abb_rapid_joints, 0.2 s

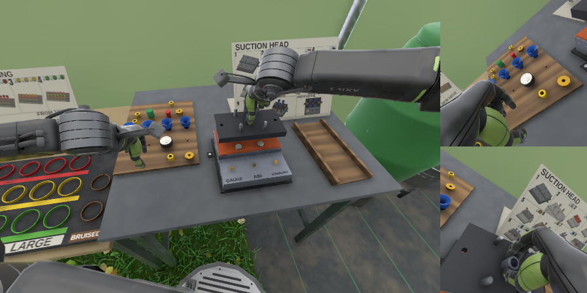R joints 109 19 -105 98 -110 68 -102, 530 4 158, 1 1 -100, 99 14 1, 15, tips 15 31 124, 24 61 125, 7 61 125, -10 43 56, -22 42 51. L joints 99 77 -98 145 54 -87 88, 366 285 108, 0 0 -100, -94 -34 0, 23, tips 15 -20 124, 15 -73 125, 6 -44 74, -10 -40 66, -21 -39 60. Torso joints 362. Base. Head 10 49. Camera 99 17 508, 65 12 -76, 18 -98 0
T_ROB_R: MoveAbsJ [109.4,19.1,-104.5,97.7,-109.7,67.5,-102.1], vmax, fine, tool0;
T_ROB_R: g_MoveTo 15.4;
T_ROB_R: Set_thumb [15.3,30.8,124.2];
T_ROB_R: Set_index [24.0,61.1,125.5];
T_ROB_R: Set_middle [6.9,61.4,125.5];
T_ROB_R: Set_ring [-10.0,43.2,55.7];
T_ROB_R: Set_little [-21.8,41.8,50.8];
T_ROB_L: MoveAbsJ [98.8,77.0,-98.3,144.5,54.4,-87.3,88.3], vmax, fine, tool0;
T_ROB_L: g_MoveTo 23.2;
T_ROB_L: Set_thumb [15.3,-20.4,124.5];
T_ROB_L: Set_index [15.1,-73.4,125.4];
T_ROB_L: Set_middle [6.3,-43.8,74.2];
T_ROB_L: Set_ring [-9.7,-40.3,66.3];
T_ROB_L: Set_little [-21.4,-39.0,59.6];
Set_torso [362.4];
Set_base [0.0,0.0,0.0];
Set_head [10.3,48.9];

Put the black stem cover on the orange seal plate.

T_ROB_R: MoveAbsJ [109.1,19.0,-104.6,98.1,-110.2,67.4,-101.6], vmax, fine, tool0;
T_ROB_R: g_MoveTo 0.9;
T_ROB_R: Set_thumb [18.1,58.2,113.2];
T_ROB_R: Set_index [21.4,47.1,120.4];
T_ROB_R: Set_middle [5.9,48.1,119.3];
T_ROB_R: Set_ring [-10.2,43.5,55.5];
T_ROB_R: Set_little [-21.4,41.7,50.8];
T_ROB_L: MoveAbsJ [98.9,77.1,-98.3,144.6,54.4,-87.3,88.3], vmax, fine, tool0;
T_ROB_L: Set_thumb [15.4,-20.3,124.5];
T_ROB_L: Set_index [15.1,-73.3,125.3];
T_ROB_L: Set_middle [6.2,-43.9,73.7];
T_ROB_L: Set_ring [-9.7,-40.4,65.5];
T_ROB_L: Set_little [-21.3,-39.0,58.9];
Set_base [0.1,0.0,0.0];
